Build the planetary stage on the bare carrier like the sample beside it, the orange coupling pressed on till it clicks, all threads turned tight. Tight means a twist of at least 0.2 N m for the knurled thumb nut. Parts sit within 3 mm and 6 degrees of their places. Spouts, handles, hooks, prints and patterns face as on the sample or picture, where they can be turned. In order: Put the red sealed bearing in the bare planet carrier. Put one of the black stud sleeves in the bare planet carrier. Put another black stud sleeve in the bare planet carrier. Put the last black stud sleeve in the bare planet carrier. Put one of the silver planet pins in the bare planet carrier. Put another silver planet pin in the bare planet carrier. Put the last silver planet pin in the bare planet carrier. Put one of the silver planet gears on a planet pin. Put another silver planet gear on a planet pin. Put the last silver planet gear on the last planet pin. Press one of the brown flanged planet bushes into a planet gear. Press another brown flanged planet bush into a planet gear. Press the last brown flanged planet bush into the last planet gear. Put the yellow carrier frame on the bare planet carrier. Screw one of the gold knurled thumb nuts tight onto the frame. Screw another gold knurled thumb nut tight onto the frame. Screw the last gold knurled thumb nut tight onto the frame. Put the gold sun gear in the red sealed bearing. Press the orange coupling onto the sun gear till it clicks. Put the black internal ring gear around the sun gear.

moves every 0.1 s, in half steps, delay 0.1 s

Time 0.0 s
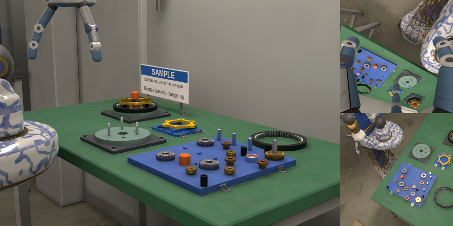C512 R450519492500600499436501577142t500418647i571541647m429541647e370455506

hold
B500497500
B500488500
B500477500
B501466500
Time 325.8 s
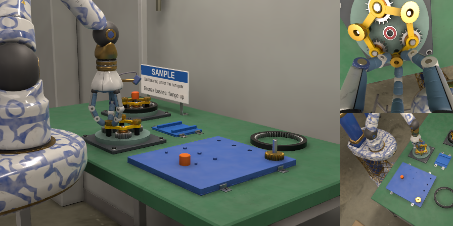C512 R453579594500600501486501401025t500480647i520507648m486514646e405461558

R500500500500484500500t500496499i502503499m495500500
Rt500497500i501504500m495499501
Ri500503500
hold
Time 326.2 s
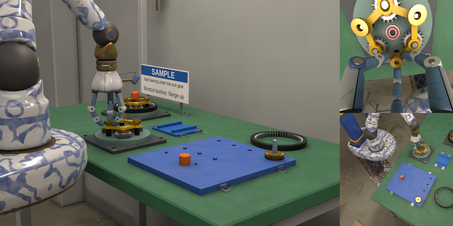C512 R453579594500600501496501400031t500476646i521510647m481513646e406460557

Rm499499500
Rm499499500
Ri499501500
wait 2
Rt500502500i497498500m502498500
Rt500504500i496497500m504498500
Ri496497500m504498500
Rt500504500i495497500m504498500
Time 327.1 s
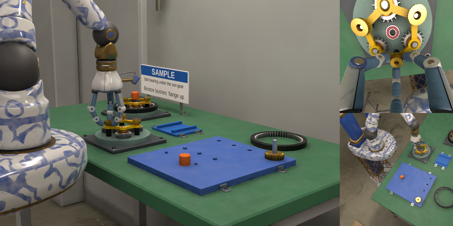C512 R453579594500600501496501400026t500479646i518510647m482510647e406460557

R500500500t500504500i500500499m504497500
Rt500499500i498499499m501499500
Rt500508496i486492493m512493493
Rt500515493i478487488m519489488
R500500500500504500500t500515493i478488488m520489488
R500500500500516500500i480488488
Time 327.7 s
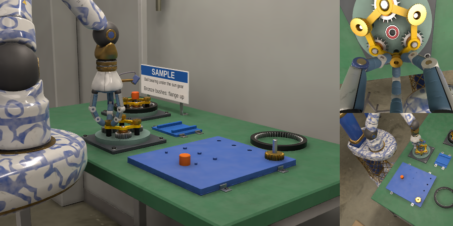C512 R453579594500600501496501400020t500481646i516509646m485509646e406460557

R500500500500526500500
R500500500500530500500m518489489
R500500500500530500500i479490488m517488489
R500500500500528500500t500517492i475489486m519485487
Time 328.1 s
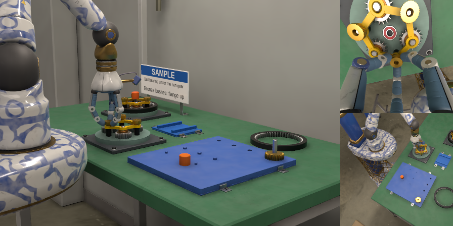C512 R453579594500600501480501402020t500481646i517507646m486510646e405461558

R502500500500526500500t500519490i472489483m521484485
R502498500500522500500t500521488i469489480m523482482
R502498500500520502500m522481482
R500498500500514502500i469490481
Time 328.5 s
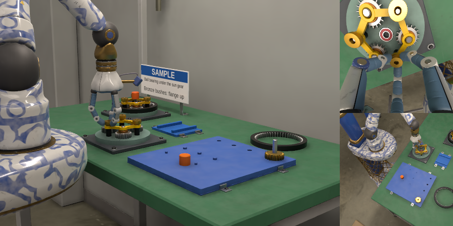C512 R453579594500600501462501408019t500482645i518505646m488511646e403462559

R500498500500510500500t500520489i468491481m521479482
R500498500500508500500
R500498500500508500500
R500498500500508500500i467493481m520477482
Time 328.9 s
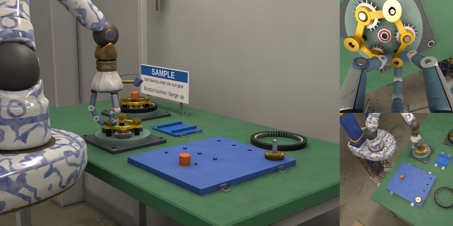C512 R453579594500600501456500410019t500482645i518505646m488512646e403462559

R500498498500508500500
R500498500500508500500
R500498500500506500500t501520489i467494481m520476482
R500498500500506500500
